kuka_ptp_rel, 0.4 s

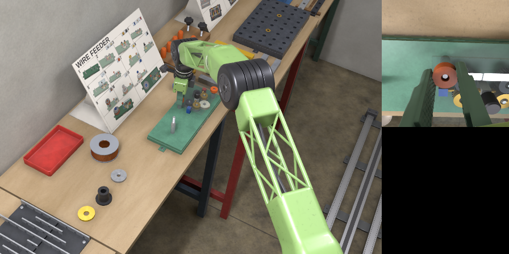R joints 12 65 57 0 58 -58, 1098 -213 59, 0 0 -100, 73 -69 0, 27. Torso joints 717. Base. Camera -18 574 1352, 55 -42 -72, -53 -85 9

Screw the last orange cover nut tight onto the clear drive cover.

PTP_REL {A1 0.00, A2 0.00, A3 0.01, A4 -0.01, A5 -0.02, A6 3.55}
GRIP(17.2)
